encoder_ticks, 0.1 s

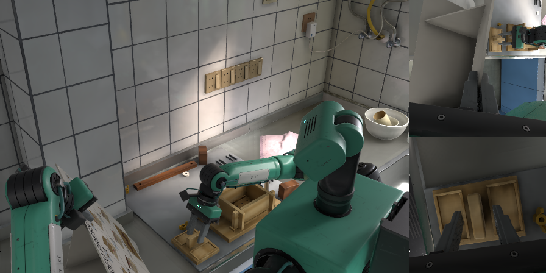R joints 60 37 -69 116 -108 81 -8, 502 -62 57, 6 36 -93, 99 -17 0, 42. L joints 109 82 -69 112 -51 91 28, 441 365 430, 24 -57 -78, -31 -81 50, 3. Torso joints 585. Base. Camera -224 778 1048, 55 -67 -49, -77 -64 1
2727,2474,1266,3371,822,2965,1958,42,3289,2984,1263,3318,1463,3086,2368,3,585,0,0,2048

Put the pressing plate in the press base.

2722,2472,1263,3366,817,2959,1956,42,3289,2984,1263,3317,1466,3085,2368,0,585,0,0,2048
